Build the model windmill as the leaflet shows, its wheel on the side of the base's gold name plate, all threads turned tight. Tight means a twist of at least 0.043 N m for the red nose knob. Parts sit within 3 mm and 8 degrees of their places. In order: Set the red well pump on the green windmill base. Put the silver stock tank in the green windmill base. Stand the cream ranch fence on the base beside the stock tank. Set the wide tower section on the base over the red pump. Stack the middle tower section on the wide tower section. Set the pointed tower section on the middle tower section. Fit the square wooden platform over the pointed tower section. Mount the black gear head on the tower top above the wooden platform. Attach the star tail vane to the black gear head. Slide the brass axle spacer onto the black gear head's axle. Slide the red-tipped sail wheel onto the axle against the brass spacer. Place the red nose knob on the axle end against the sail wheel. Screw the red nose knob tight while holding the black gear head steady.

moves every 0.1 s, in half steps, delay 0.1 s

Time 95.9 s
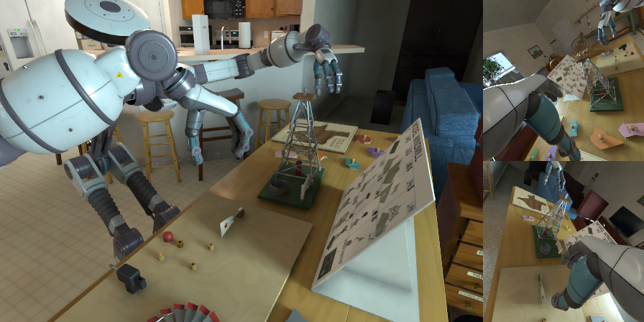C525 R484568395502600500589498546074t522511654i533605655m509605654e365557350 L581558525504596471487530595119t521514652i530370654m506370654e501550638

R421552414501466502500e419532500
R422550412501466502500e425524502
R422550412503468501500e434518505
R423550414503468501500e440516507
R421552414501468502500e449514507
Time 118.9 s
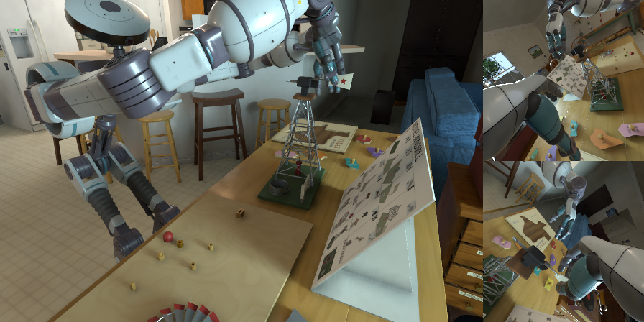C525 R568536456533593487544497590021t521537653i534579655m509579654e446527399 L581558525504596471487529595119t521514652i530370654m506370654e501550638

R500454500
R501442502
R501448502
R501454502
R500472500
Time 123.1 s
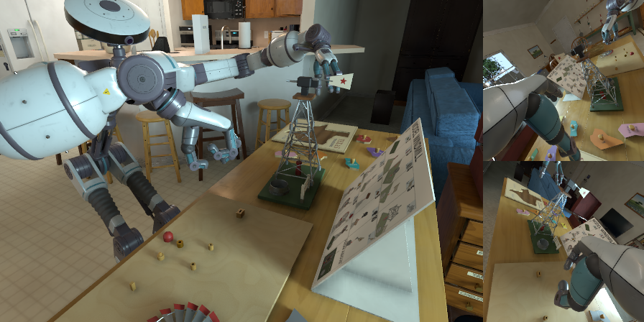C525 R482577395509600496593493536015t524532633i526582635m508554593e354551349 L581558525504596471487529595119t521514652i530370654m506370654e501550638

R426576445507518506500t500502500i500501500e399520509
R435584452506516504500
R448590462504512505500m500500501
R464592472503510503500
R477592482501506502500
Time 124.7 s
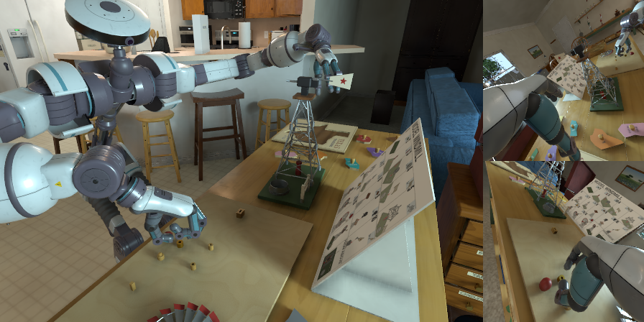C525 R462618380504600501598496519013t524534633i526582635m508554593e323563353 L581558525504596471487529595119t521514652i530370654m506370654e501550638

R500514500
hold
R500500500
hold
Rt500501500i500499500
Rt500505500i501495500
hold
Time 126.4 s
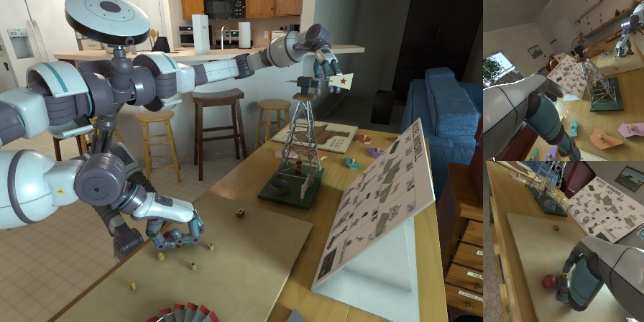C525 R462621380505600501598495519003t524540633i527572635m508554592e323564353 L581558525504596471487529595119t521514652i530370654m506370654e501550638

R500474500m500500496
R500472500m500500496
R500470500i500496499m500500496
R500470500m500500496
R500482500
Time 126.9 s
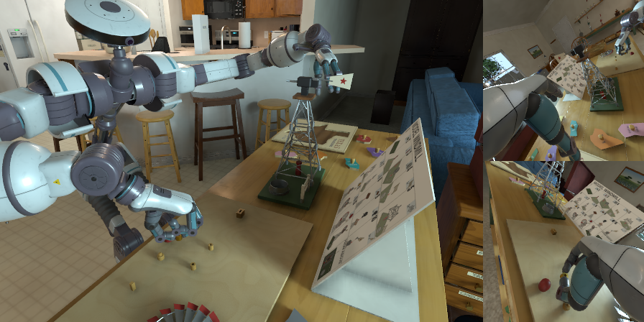C525 R462614380505600501598495519001t525541633i527572635m508554585e323562353 L581558525504596471487529595119t521514652i530370654m506370654e501550638

R500494500m500501497
hold
hold
R508478508497498497500
R516454517492496492500e509484496
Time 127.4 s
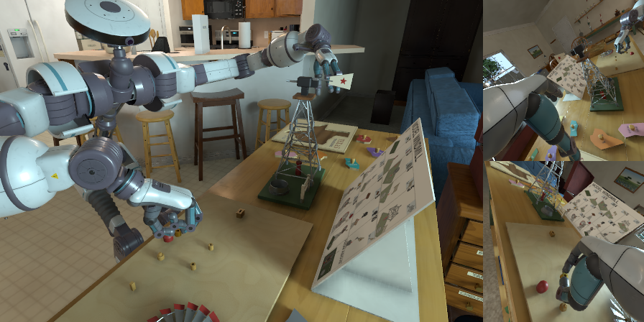C525 R462612380505600500598495519002t525541633i527571636m508555581e323562353 L581558525504596471487529595119t521514652i530370654m506370654e501550638

R533432536486494484500e519480494
R547420552481492476500
R557414560476490469500
R561414565472490466500
R564416566471488465500
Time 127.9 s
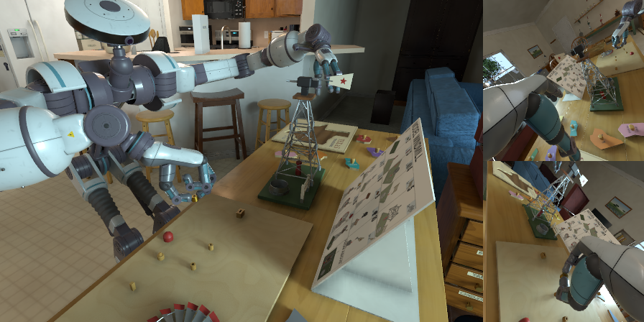C525 R474592391525596485594480528002t525541633i527571636m508555581e330558351 L581558525504596471487529595119t521514652i530370654m506370654e501550638

R565416568471488465500e566492491
R565416568471488465500
R565416568471488465500
R564420570471488465500
R563426575471488465500e590508500
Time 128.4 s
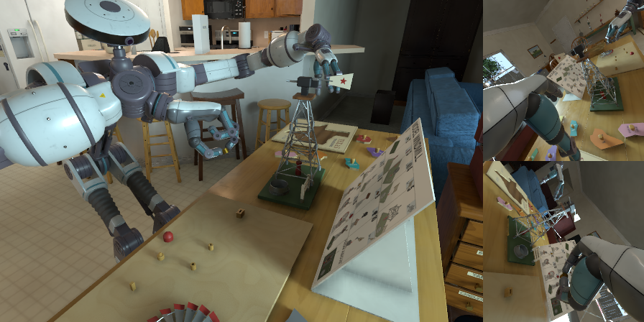C525 R493568408555576466581462545002t525540633i527571636m508555581e349557349 L581558525504596471487529595119t521514652i530370654m506370654e501550638

R562434582471488463500e596516506
R557440586471488463500e599524511
R552450589474488466500e596528515
R547458588475488467500e597530523
R545468592475490467500e596534526
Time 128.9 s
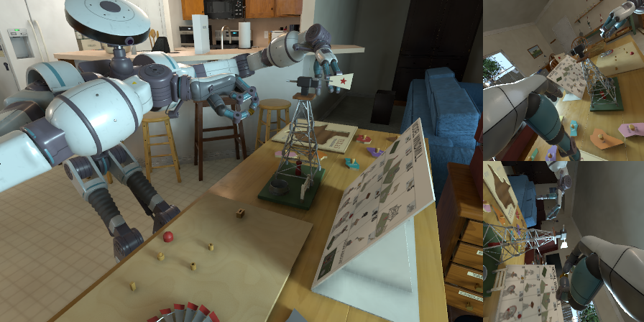C525 R509550431579546458561453564002t525540633i527571636m508555581e375561351 L581558525504596471487529595119t521514652i530370654m506370654e501550638

R542476595475490467500
R539480599476490469500
R538482597476490471500e593540542
R540484596476490471500e586532543
R542488591478492475500e584530546
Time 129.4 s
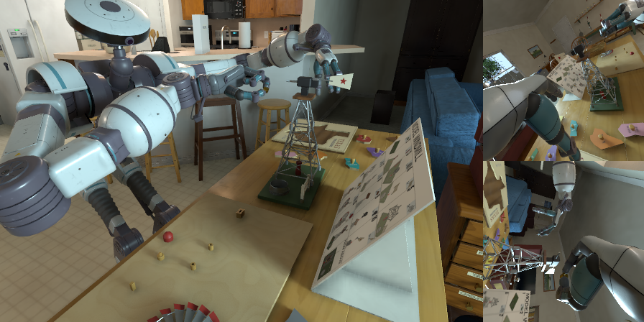C525 R521542456591513460542455579002t525540633i527571636m508555581e400569360 L582558525504596471487529595119t521514652i530370654m506370654e501550638

R542492571485494480500e569524544
R544496551490496487500
R540496533495496493500
R536500522497498497500
R522500510
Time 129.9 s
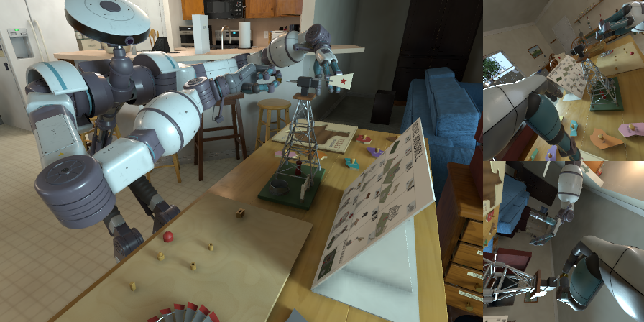C525 R532539472593497463533459585002t525540633i527571636m508555581e418574371 L582558525504596471487529595119t521514652i530370654m506370654e501550638

hold
R500500500
hold
R502500499
R505502498499498498500
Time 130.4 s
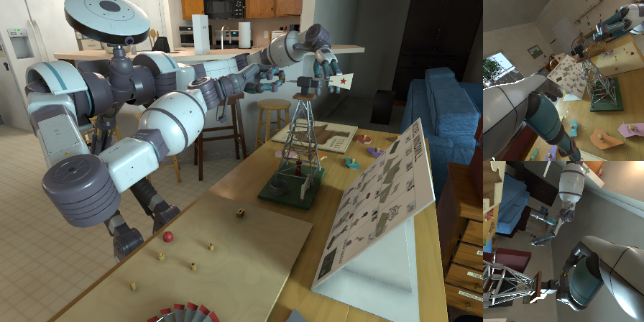C525 R534539473593496463532459585002t525540633i527571636m508555581e420575373 L581558525504596471487529595119t521514652i530370654m506370654e501550638

R507502495499496498500
R507500495
R505498496499498498500
R505500498
R507502497
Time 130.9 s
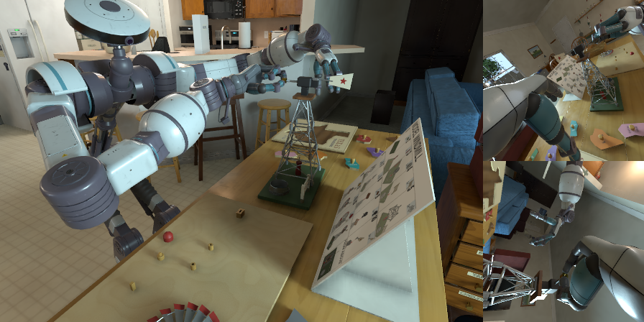C525 R535539472594495465530459586002t525540633i527571636m508555581e419575372 L581558525504596471487529595119t521514652i530370654m506370654e501550638

R505500498
hold
R500500500
hold
R502500499
R507500497
R513500494e501492497
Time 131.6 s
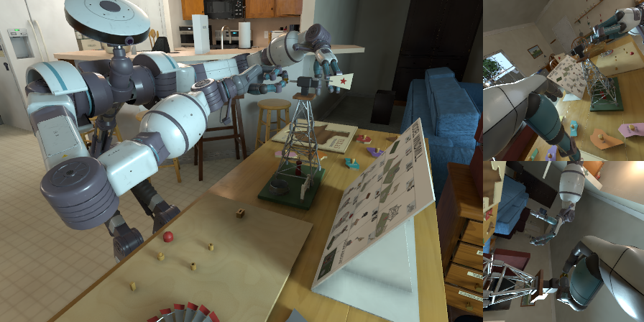C525 R536540471594495465530459586002t525540633i527571636m508555581e419576372 L581558525504596471487529595119t521514652i530370654m506370654e501550638

R516500493
R516500493
R516500493
R516500493
R516500493
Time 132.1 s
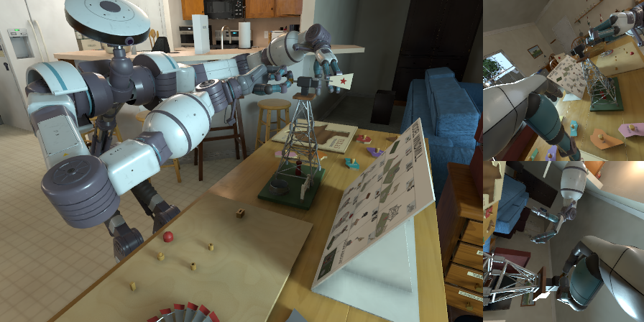C525 R540540470594495465530459586002t525540633i527571636m508555581e420575372 L581558525504596471487529595119t521514652i530370654m506370654e501550638

R514500492
R508500494
hold
hold
hold
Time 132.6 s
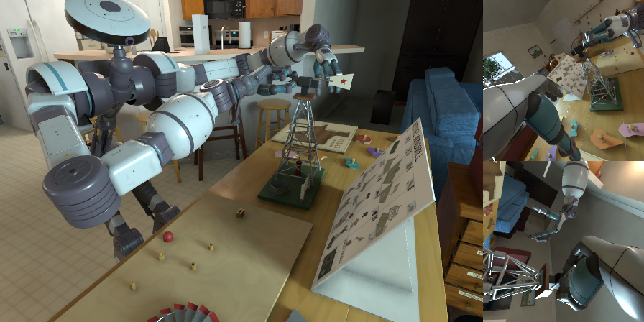C525 R543540468594495465530459586002t525540633i527571636m508555581e420575373 L581558525504596471487529595119t521514652i530370654m506370654e501550638

Rt500501500i500498499
Rt500499500i500499500
Ri500501500
hold
Rt500499500i500502500
hold
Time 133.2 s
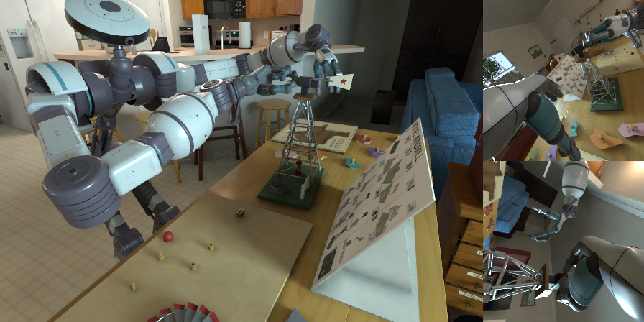C525 R543540468594495465530459586004t524539633i527572636m508555581e420575373 L581558525504596471487529595119t521514652i530370654m506370654e501550638

Rt500494500i499506499m500500501
Rt500492500i499510499m500499506
Rt500494500m500500507
Rt500499500m500500508
Rm500500506
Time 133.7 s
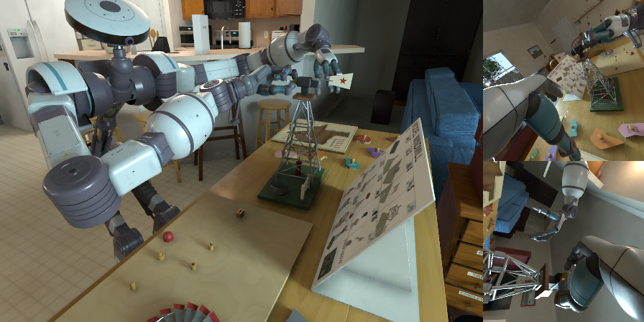C525 R543540468594495465530459586014t524533633i526580635m508554584e420575373 L581558525504596471487529595119t521514652i530370654m506370654e501550638

Rm500500505
R491500504
R473500514
R453500523e493496494
R440498528e496494495
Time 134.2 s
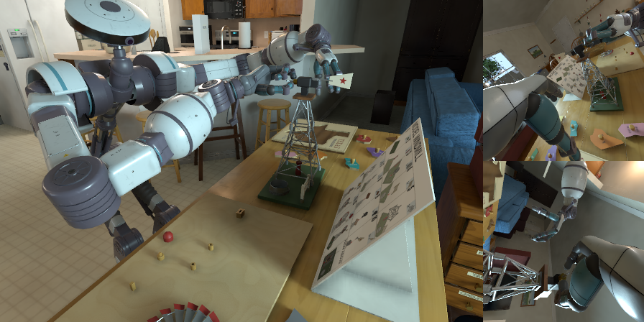C525 R541540469594495465530460586015t524533633i526583635m508554593e420576373 L582558525504596471487529595119t521514652i530370654m506370654e501550638

R442498528e497496497
R453500523
R471500515
R488500507
hold
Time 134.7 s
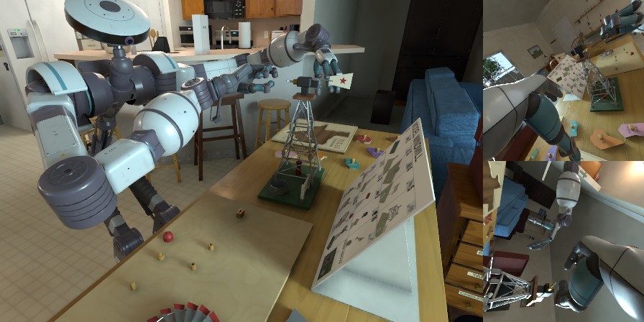C525 R528539475594495465530459586015t524533633i526583635m508554593e419575372 L581558525504596471487529595119t521514652i530370654m506370654e501550638

R500500500
hold
R495500489506504504500
R486500469515510509500
R478502444526516515500e479504487
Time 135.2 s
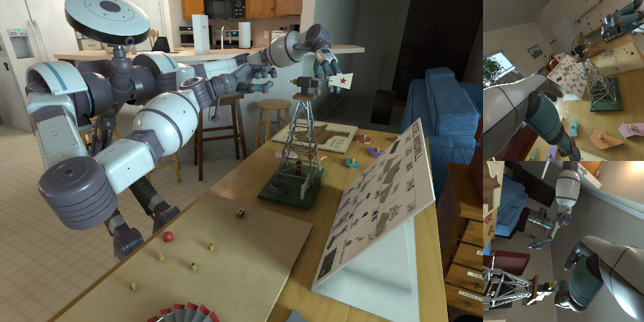C525 R527539474593498463532457584015t524533633i526583635m508554593e419575372 L582558525504596471487529595119t521514652i530370654m506370654e501550638

R470504421536524522500e476504484
R465506404541528524500e468504481
R464508398544530525500e465506480
R462512392544530525500e457504477
R463518390542530525500e452506475
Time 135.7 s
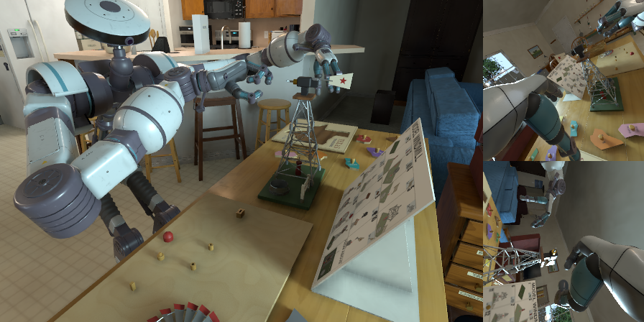C525 R518542450580530449558442557015t524533633i526583635m508554593e411577367 L581558525504596471487529595119t521514652i530370654m506370654e501550638

R462526388538528523500e442508473
R463532385536526522500e433510472
R464538383532522519500e417512469
R466542382527520517500
R465548384524518516500
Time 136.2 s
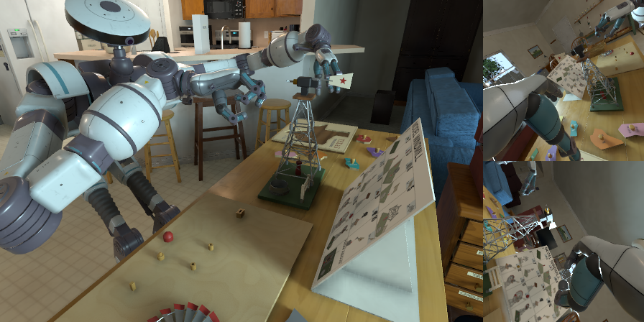C525 R507552420560561449578442522015t524533633i526583635m508554593e393580359 L582558525504596471487529595119t521514652i530370654m506370654e501550638

R465548386524516516500e403512479
R467550385523516514500e405504483
R467550385523516514500e406502484
R465552386523516514500e410502489
R465550384523516514500e416498493
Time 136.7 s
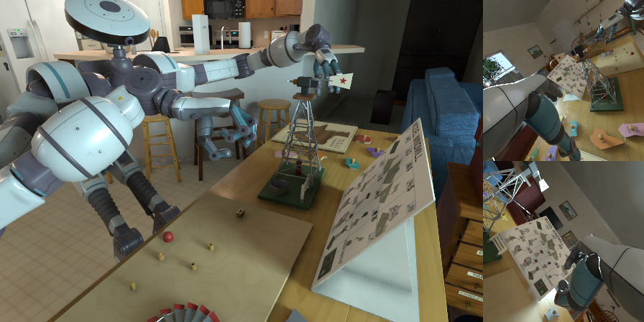C525 R497566390544579457587451498015t524533633i526583635m508554593e367583354 L581558525504596471487529595119t521514652i530370654m506370654e501550638

R467550384523516514500e424496496
R467550384523516514500e431494497
R467550385523516514500e441492500
R465552384523516514500e448492501
R467550384523516514500e457492501
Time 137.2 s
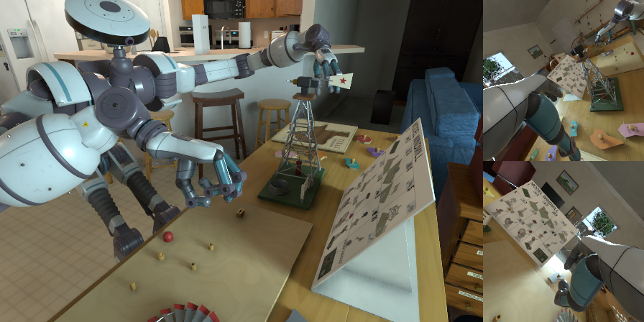C525 R487581360527592471590465475015t524533633i526583635m508554593e347582353 L581558525504596471487529595119t521514652i530370654m506370654e501550638

R467554384523516514500e466494502
R467554385523516512500e475496502
R465556386521516513500e481498502
R470562395518514512500e490502502
R475570413517512510500
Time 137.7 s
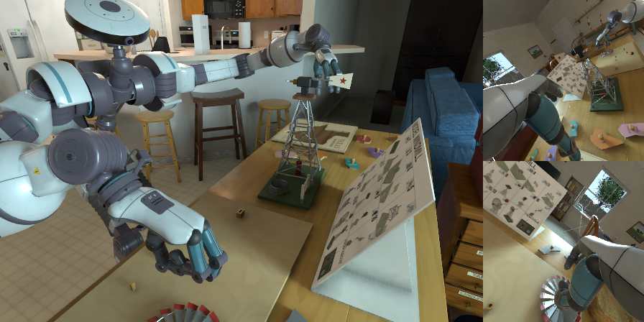C525 R477596330512599488589484457015t524533633i526583635m508554593e338580353 L581558525504596471487529595119t521514652i530370654m506370654e501550638

R482568438512508508500
R489558465506504504500
R496538486501502502500
R498518496
hold
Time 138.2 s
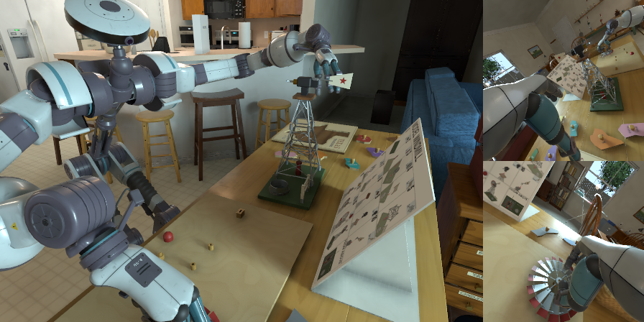C525 R474610318507600496587492451015t524533633i526583635m508554593e337584354 L581558525504596471487529595119t521514652i530370654m506370654e501550638

hold
R500512500
R500524500
R500528500
R500524500
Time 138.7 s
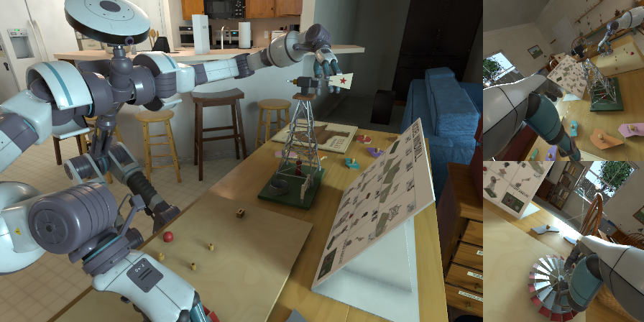C525 R474613318507600496587492451015t524533633i526583635m508554593e337585354 L581558525504596471487529595119t521514652i530370654m506370654e501550638

R500516500
hold
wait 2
Rt500503500i500497500
Rt500505500i500495500
Rt500504500
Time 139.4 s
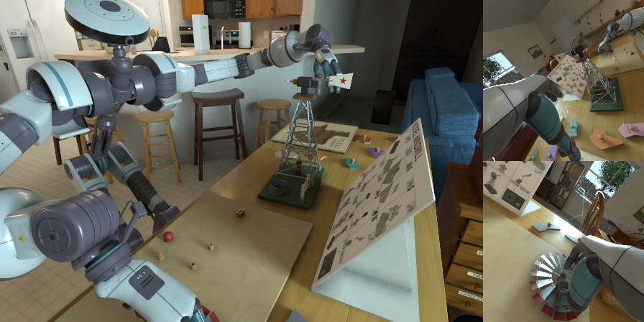C525 R474616318507600496587492451013t524534633i526582635m508554593e337586355 L581558525504596471487529595119t521514652i530370654m506370654e501550638

Rt500503500i501495500
Ri501495500
hold
Rt499502500i500495500
Rt499503500i500495500
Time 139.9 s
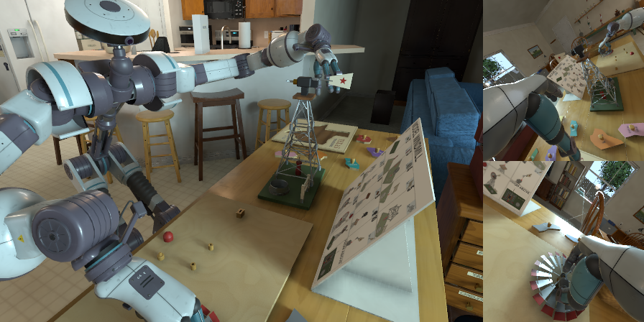C525 R474616318507600496587492451005t524539633i527575635m508554593e337586355 L581558525504596471487529595119t521514652i530370654m506370654e501550638

Rt500504500
Rt500504500i500498500
Rt500501499
Rt501503498i501496498m500500497
R500496500m500499496
R500488500t501505498i501494498
R500478500m500500496
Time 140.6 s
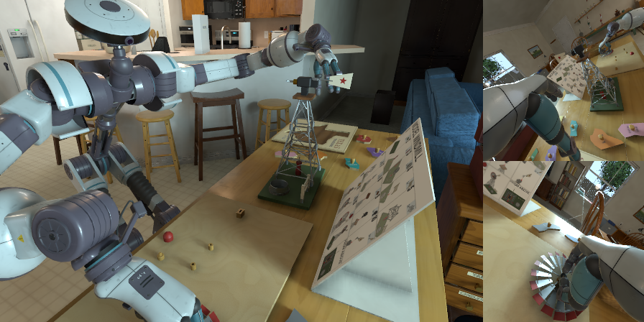C525 R474616318507600496587492451002t524540633i527572636m508554590e337586355 L581558525504596471487529595119t521514652i530370654m506370654e501550638

R500472500m500500496
R501468502i501495497m500500496
R501468502m500500496
R500476500e505488496
R500488500m500500496e505488496
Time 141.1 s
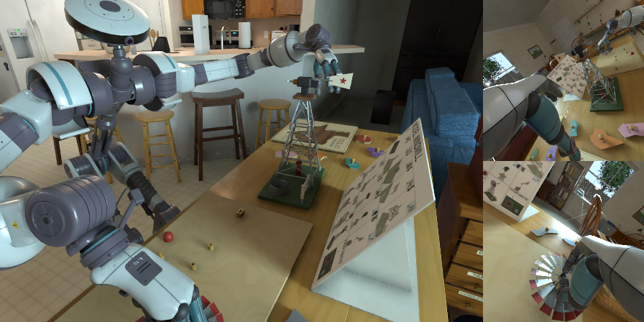C525 R474609319507600496587491451002t524540634i527571636m509554584e338584354 L581558525504596471487529595119t521514652i530370654m506370654e501550638

R499496498
Rm500501497
R500500500
R501490508
R506472519497498499500m500501499
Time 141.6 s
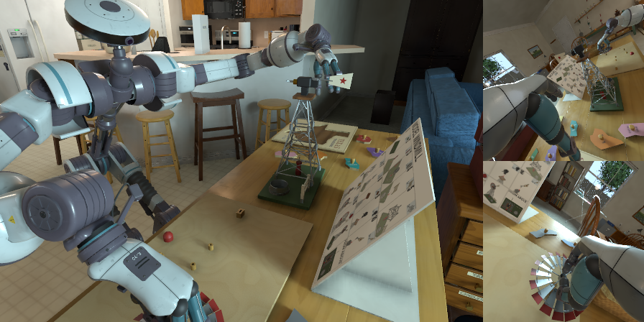C525 R474607318507600496587492451002t524540634i527572636m509555580e338582354 L581558525504596471487529595119t521514652i530370654m506370654e501550638

R512454543491494495500
R520444570483488490500
R525442592477484488500
R530444605477484486500
R533446610476484484500e510500498
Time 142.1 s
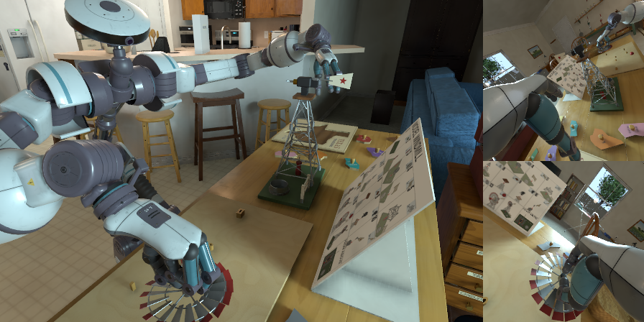C525 R478596332514598485590481460003t524540634i527571636m509556579e337581353 L581558525504596471487529595119t521514652i530370654m506370654e501550638

R533450610474482485500e516500497
R533450610474482485500e525504498
R533450610474482485500
R530450609476482484500
R533450610476482484500
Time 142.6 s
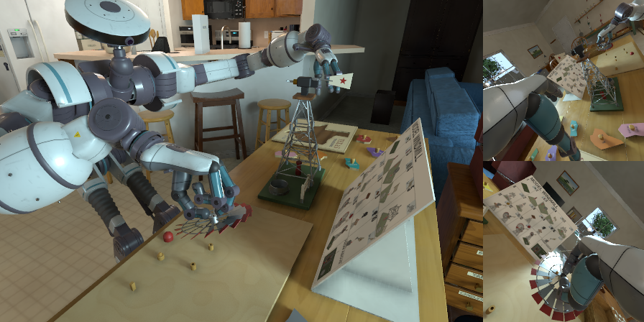C525 R487581360531589466590461481003t524540634i527571636m509556579e343582353 L581558525504596471487529595119t521514652i530370654m506370654e501550638

R532450608474482485500
R532450608474482485500e564504502
R532450608474482485500e569502503
R530450609474482485500e575502507
R530454609474482485500e579504511
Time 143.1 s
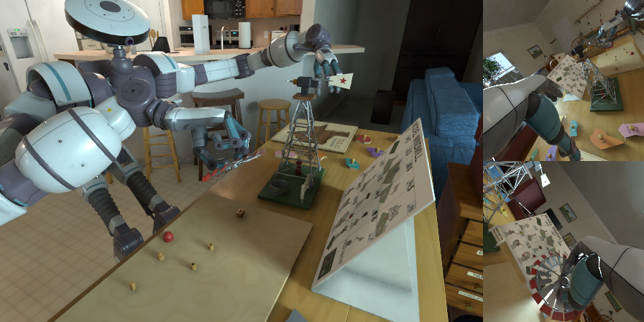C525 R496568386547575454586448504003t524540634i527571636m509556579e360585354 L581558525504596471487529595119t521514652i530370654m506370654e501550638

R532452608474480485500e582502512
R531458611471480484500e581504515
R530460609470480482500e578502518
R527464606473480483500e574502520
R524468601473480483500e568502520
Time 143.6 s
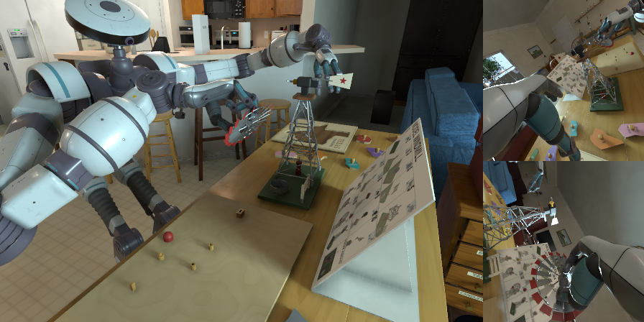C525 R506554418567552446573441535003t524540634i527571636m509556579e382585357 L582558525504596471487529595119t521514652i530370654m506370654e501550638

R524472599471480484500e564500522
R523476597471480484500e561498524
R522478600470480482500e558498523
R521480598470480482500e556496523
R521482598470478482500e552494523
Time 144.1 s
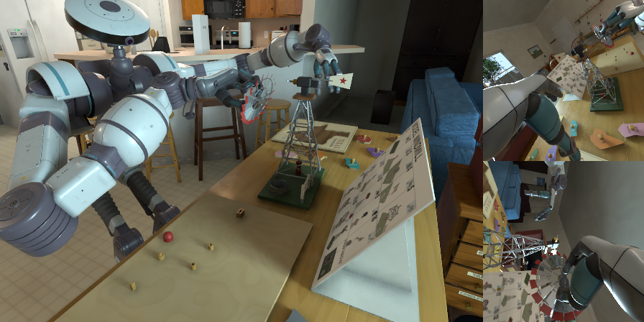C525 R513545445582527449556445562003t524540634i527571636m509556579e400585364 L581558525504596471487529595119t521514652i530370654m506370654e501550638

R523482597470478482500e552490525
R527484586473480483500e547488523
R534488568479484487500e542488521
R542492547486488493500e537490519
R547496527492492497500e530492518
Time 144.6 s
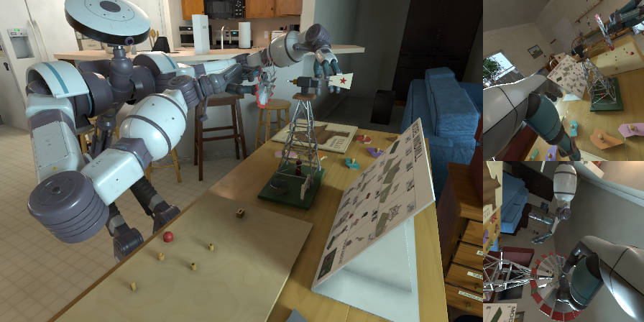C525 R520540469592502460537456582003t524540634i527571636m509556579e414582370 L581558525504596471487529595119t521514652i530370654m506370654e501550638

R548498514497496497500e524496516
R544500505
R533502501
R517500499
hold
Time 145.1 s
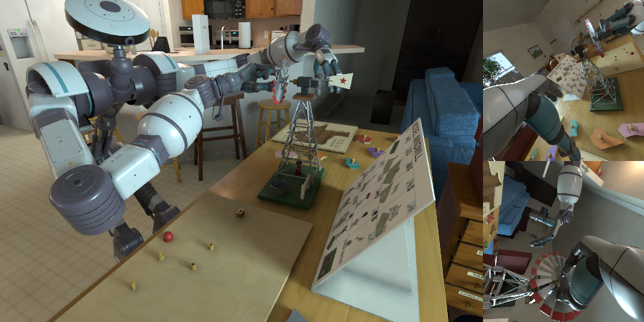C525 R532539473593499463533459585003t524540634i527571636m509556579e420582375 L582558525504596471487529595119t521514652i530370654m506370654e501550638

hold
R501502497498500495500
R505504496496502491500
R507504497
R507500497
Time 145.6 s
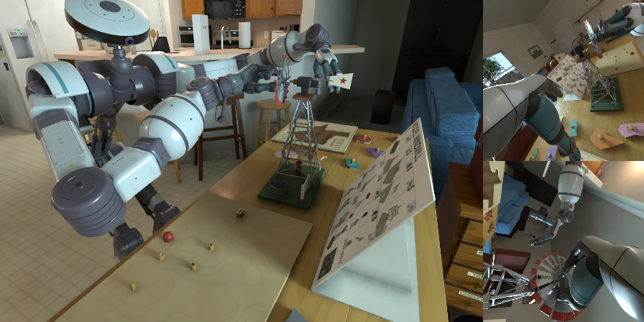C525 R533540473593495463532459585003t524540634i527571636m509556579e420584375 L581558525504596471487529595119t521514652i530370654m506370654e501550638

R507500497
R507500497t499505498i501494497
hold
hold
hold
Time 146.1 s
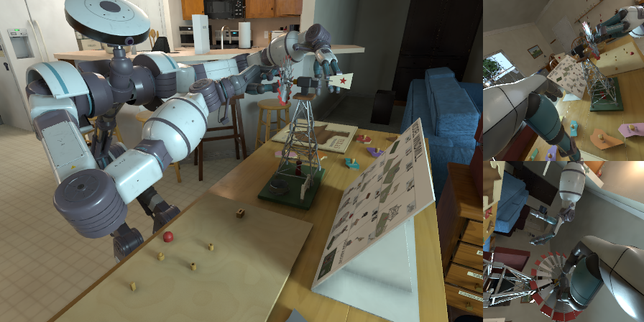C525 R534540472593494463532459585003t524540634i527571636m509556579e420585376 L581558525504596471487529595119t521514652i530370654m506370654e501550638

R507500497500502500500
R516500493501502502500
R520500491
R519500489
hold
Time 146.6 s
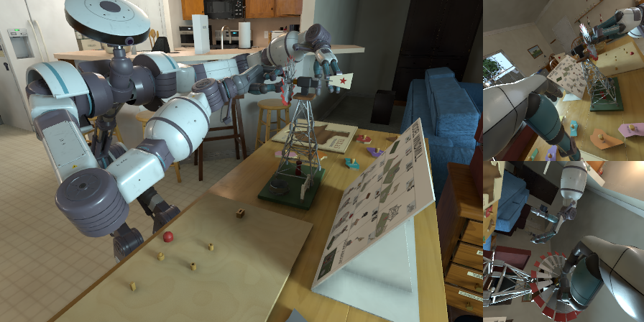C525 R537540471592495462533459585003t523540634i527571636m509556579e421585376 L581558525504596471487529595119t521514652i530370654m506370654e501550638

R504500498
hold
hold
Rt501504499i501496498
Rt500501499i500499499
